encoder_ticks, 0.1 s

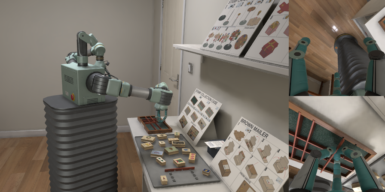R joints 75 28 -84 87 -136 107 -44, 539 -134 867, 0 1 -100, -35 -94 -1, 1, tips 0 -11 147, 6 5 146, -6 5 146. L joints 110 73 -78 133 -115 137 -27, 303 332 1114, 0 -1 -100, 76 -65 0, 142, tips 0 82 147, 71 -41 147, -71 -41 147. Torso joints 376. Base. Camera -599 -1502 1507, 57 78 -25, 81 -58 2
2905,2366,1096,3043,497,3262,1543,1,0,-11,147,6,5,146,-6,5,146,3302,2877,1162,3565,736,3612,1741,142,0,82,147,71,-41,147,-71,-41,147,376,0,0,2048

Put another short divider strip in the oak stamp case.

2890,2375,1116,3026,524,3244,1522,0,0,-3,143,-1,-1,142,1,-1,141,3302,2876,1162,3565,736,3612,1741,142,0,82,147,71,-41,147,-71,-41,147,376,0,0,2048
